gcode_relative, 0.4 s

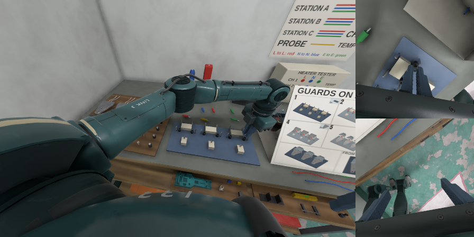R 346 -320 109, 0 0 -100, 0 -100 0, 110. L 545 -60 56, 1 0 -100, -74 -67 -1, 9. Base. Head 29 43. Camera 101 41 456, 64 36 -68, 49 -87 0

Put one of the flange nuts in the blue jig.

T2 G91 G1 X-1.5 Y-0.4 Z-16.4 A0.0 B0.0 C0.0 S6.0
